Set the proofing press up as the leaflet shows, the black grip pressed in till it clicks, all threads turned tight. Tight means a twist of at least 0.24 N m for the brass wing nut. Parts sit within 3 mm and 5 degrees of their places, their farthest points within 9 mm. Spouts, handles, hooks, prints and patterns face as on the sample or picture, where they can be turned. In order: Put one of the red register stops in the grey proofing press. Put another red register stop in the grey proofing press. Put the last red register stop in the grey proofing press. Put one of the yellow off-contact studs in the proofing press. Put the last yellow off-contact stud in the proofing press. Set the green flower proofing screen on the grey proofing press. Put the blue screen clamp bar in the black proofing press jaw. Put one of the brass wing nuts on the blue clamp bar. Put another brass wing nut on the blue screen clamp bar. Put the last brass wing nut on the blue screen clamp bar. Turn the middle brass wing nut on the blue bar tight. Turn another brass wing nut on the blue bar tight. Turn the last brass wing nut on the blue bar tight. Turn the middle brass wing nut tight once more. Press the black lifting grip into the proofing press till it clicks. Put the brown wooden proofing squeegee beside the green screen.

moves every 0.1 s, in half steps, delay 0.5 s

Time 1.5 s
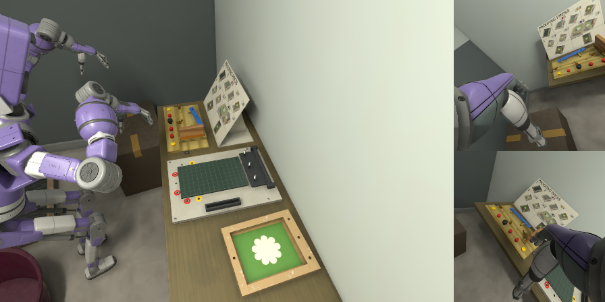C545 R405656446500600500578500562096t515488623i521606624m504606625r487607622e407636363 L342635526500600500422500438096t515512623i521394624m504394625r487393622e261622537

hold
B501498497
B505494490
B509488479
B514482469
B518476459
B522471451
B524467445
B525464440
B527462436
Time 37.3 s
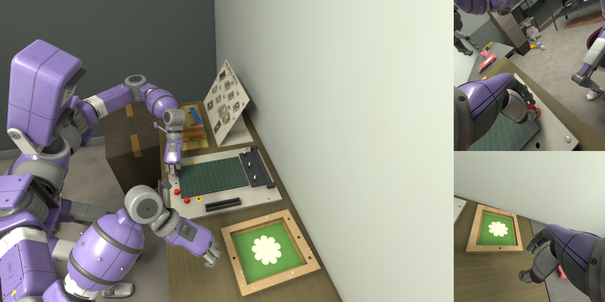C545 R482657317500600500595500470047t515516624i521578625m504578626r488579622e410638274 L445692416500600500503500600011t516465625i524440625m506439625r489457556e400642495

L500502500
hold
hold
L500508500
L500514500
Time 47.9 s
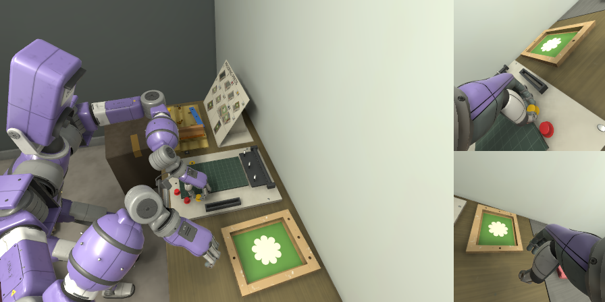C545 R482657317500600500595500470047t515516624i521578625m504578626r488579622e410638274 L473696385500600500400500504013t515468624i524440625m506439625r490458556e426641459

Lt500501500i500501500m500501500
Li500499500m500499500
Lt500501500i500498500m500498500
Lt500501500i500497500m500497500
Lt500502500i500497500m500497500
Lt500507500i500492500m500492500r500501504
Lt500506500r500502506
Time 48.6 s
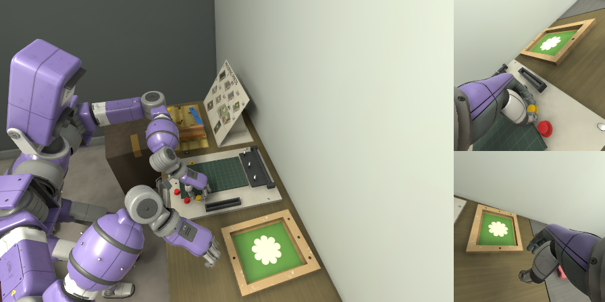C545 R482657317500600500595500470047t515516624i521578625m504578626r488579622e410638274 L473696385500600500400500504016t515470624i524440626m506439626r490458556e426641459

Lt500504500r500502506
Lr500501505
Lr500500504
hold
hold
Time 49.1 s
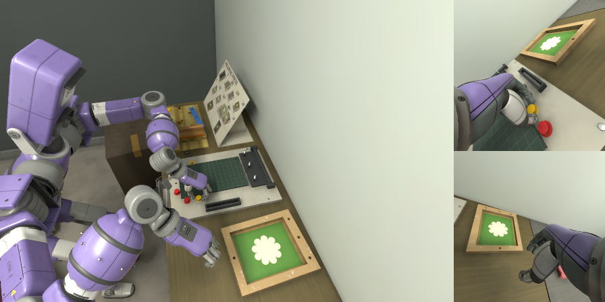C545 R482657317500600500595500470047t515516624i521578625m504578626r488579622e410638274 L473696385500600500400500504031t515476624i524431626m506430626r490459561e426641459

Lr500500501
hold
hold
L499482504
L496464513
L483460540
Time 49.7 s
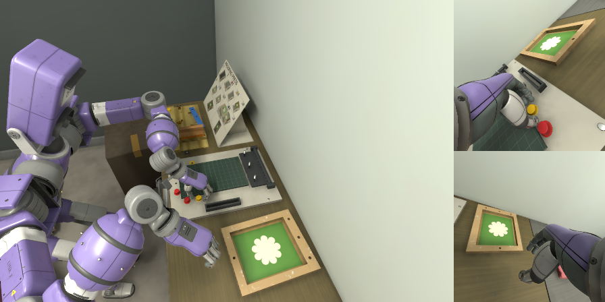C545 R482657317500600500595500470047t515516624i521578625m504578626r488579622e410638274 L473696385500600500400500504032t515477624i524430626m506429626r490460566e426641459

L469468568e470474566
L460476588
L457478593
L456480597
L454480599
L456482597e421488582
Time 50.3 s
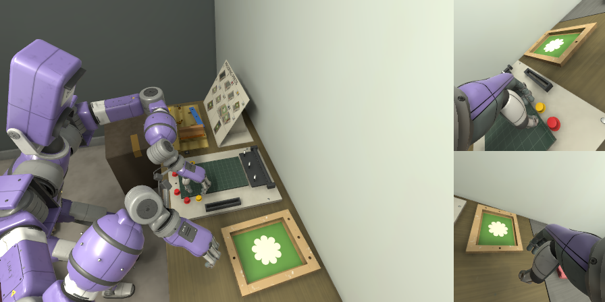C545 R482657317500600500595500470047t515516624i521578625m504578626r488579622e410638274 L469689393500600500400500504032t515477624i524430626m506429626r490460566e423637467

L457482596
L456482595
L456482597
L454482599
L456482597
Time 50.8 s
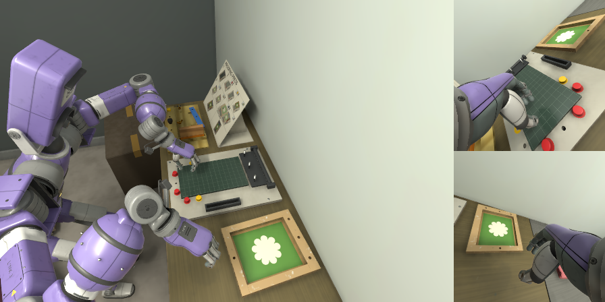C545 R482657317500600500595500470047t515516624i521578625m504578626r488579622e410638274 L456683420500600499400500504032t515477624i524430626m506429626r490460566e405635490

L456482597
L457482596
L457484599
L460490602
L463498605
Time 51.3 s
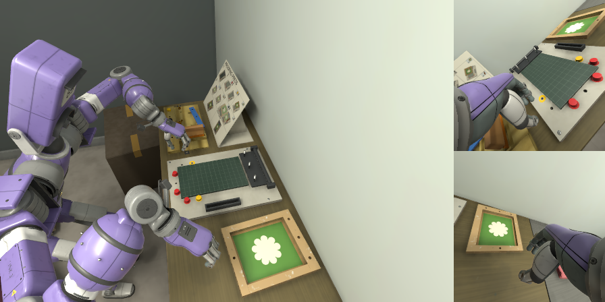C545 R482657317500600500595500470047t515516624i521578625m504578626r488579622e410638274 L445679443500600500400500504032t515477624i524430626m506429626r490460566e377636506

L469504602
Re499500501 L473510603e422518490
L476516603
L477522605
L477524605
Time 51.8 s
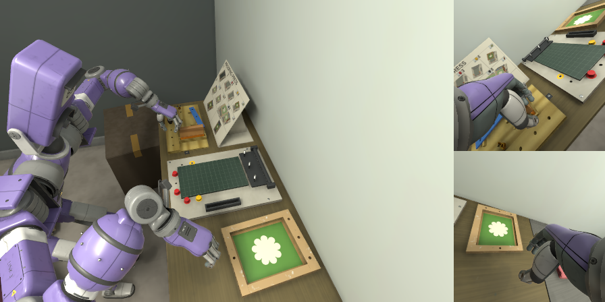C545 R482657317500600500595500470047t515516624i521578625m504578626r488579622e410638274 L434676469500600499400500504032t515477624i524430626m506429626r490460566e347639510

L478522603
L480522602e476508493
L477524605e484510496
L480522602e493508499
L480524599e500502500
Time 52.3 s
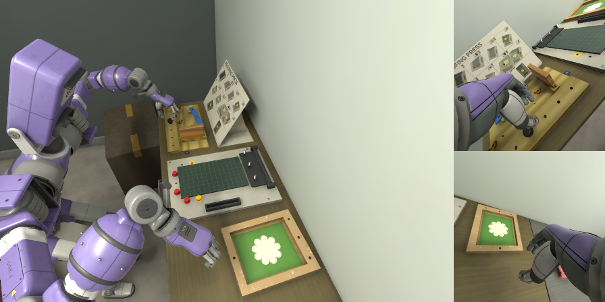C545 R482657317500600500595500470047t515516624i521578625m504578626r488579622e410638274 L427680496500600499400500504032t515477624i524430626m506429626r490460566e330643507

L481526589e508502500
L486528565e507504499
L493526538
L499516516
hold
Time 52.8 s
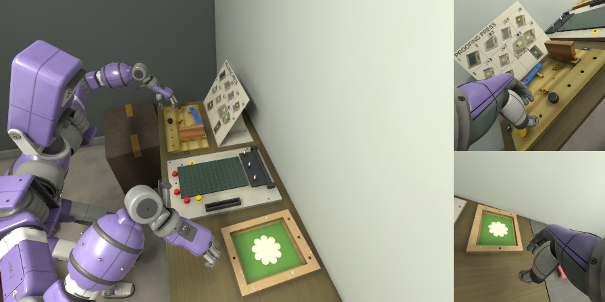C545 R482657317500600500595500470047t515516624i521578625m504578626r488579622e410638274 L421686523500600499400500504032t515477624i524430626m506429626r490460566e327644506

L500500500
hold
L500502500
L500510500
L499520499
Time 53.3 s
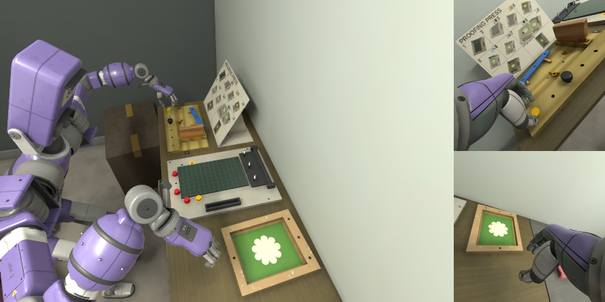C545 R482657317500600500595500470047t515516624i521578625m504578626r488579622e410638274 L419691533500600500400500504032t515477624i524430626m506429626r490460566e328645506

L499524499
L499522499
L500514500
hold
hold
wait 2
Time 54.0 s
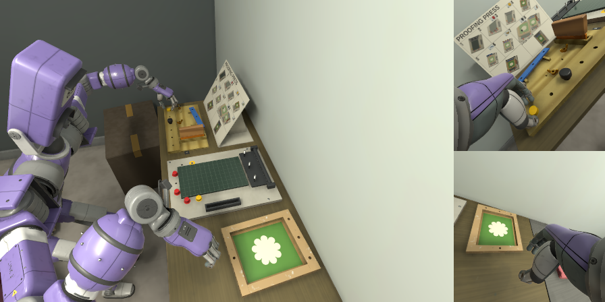C545 R482657317500600500595500470047t515516624i521578625m504578626r488579622e410638274 L419695533500600500400500503032t515477624i524430626m506429626r490460566e328645506

Lt500495500i500506500m500505500
hold
Lt500495500i500506500m500505500
Lt500495500i499506500m500505500
Lt500495500i500506500m500505500
Lt500495500i500507500m500506500
Lt500498500i500507500m500506500
Lt500497499i499503499m500501499
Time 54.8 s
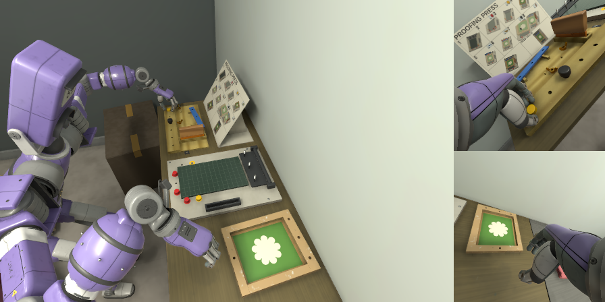C545 R482657317500600500595500470047t515516624i521578625m504578626r488579622e410638274 L419696533500600500400500503023t515473625i524435626m506434625r490460566e328645506

Lt501491497i499504498m500502498r500500498
Lt501486495i498505497m499504497r500500497
Lt501485496i499506498m499506498
Lt501487496i498507497r500500497
Lt501489497i499507498r500500497
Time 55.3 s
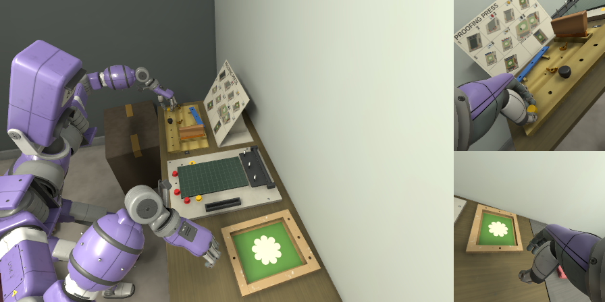C545 R482657317500600500595500470047t515516624i521578625m504578626r488579622e410638274 L419696533500600500400500503015t515470625i524441627m507440626r490460566e328645506

Lt501488497i498508498m500507497
Lt501492498i499506498m500505498r500500497
L501492499t501490497
L501472496t501490497r500499497
L503458475500496500500t501491497i499505498
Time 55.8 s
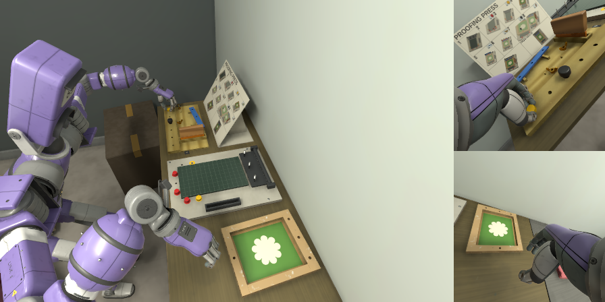C545 R482657317500600500595500470047t515516624i521578625m504578626r488579622e410638274 L419696532500600500400500503013t515468624i524441626m506439626r490460562e328645506

L507458442500492500500t501491498r500499498
L512466412500488500500r500499498e480498494
L514470398500486500500t501490498e486502497
L516470394500486500500t501488497i499506499m500505498r500499499e496500499
L514474395500486500500t501487496i499507498m500506497e506496503
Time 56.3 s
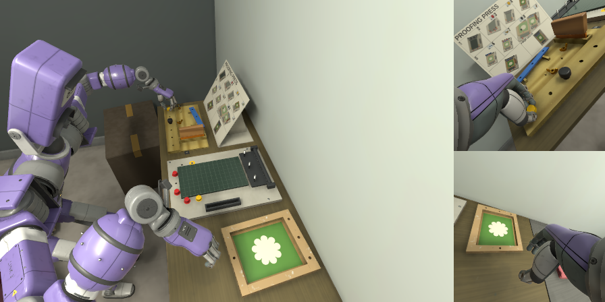C545 R482657317500600500595500470047t515516624i521578625m504578626r488579622e410638274 L419693532500600500400500503013t515468624i524441625m506439625r490459558e327644506

L514474393500486500500e518494507
L513474391499486501500e531494511
L516474394497486500500
L519476391497484500500
L523482393499484499500
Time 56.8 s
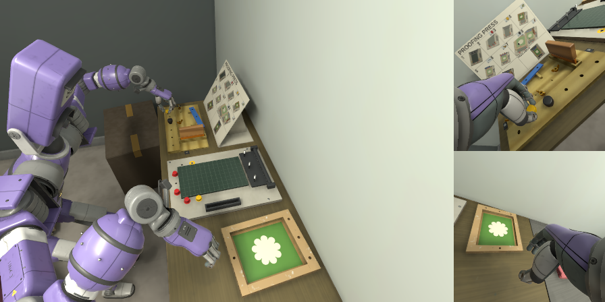C545 R482657317500600500595500470047t515516624i521578625m504578626r488579622e410638274 L423684505500600501400500491013t515468624i524441626m506439625r490457556e325644505

L531490395500484500500
L543500398499486501500
L554510404499486501500
L562520410497484500500e650484481
L568526415499484499500
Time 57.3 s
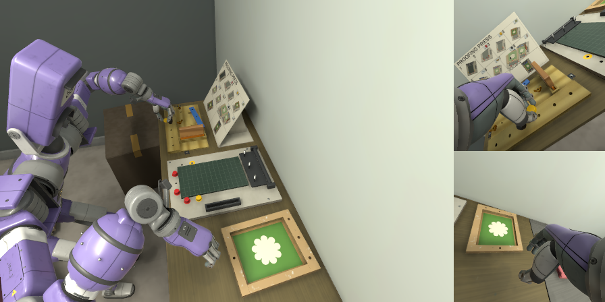C545 R482657317500600500595500470047t515516624i521578625m504578626r488579622e410638274 L427678480500600500402500479013t515468624i524442625m506439625r490457556e339641509

L571528421500486500500
L571532421500486500500
L570532422500486500500
L564532428500488500500e596506435
L550530445500490497500
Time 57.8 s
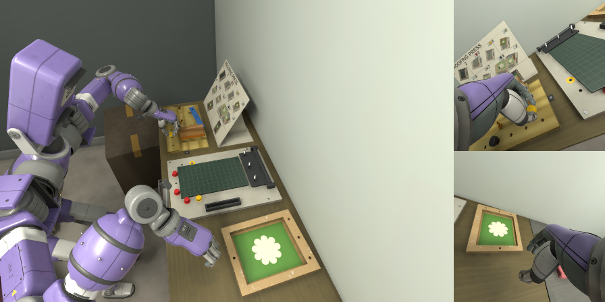C545 R482657317500600499595500470047t515516624i521578625m504578626r488579622e410638274 L440680455500600500406500466013t515468624i524442625m506439625r490457556e376636507

L533530465
L516526484
L504512496500500500500t501491498i498504499m500504499
hold
hold
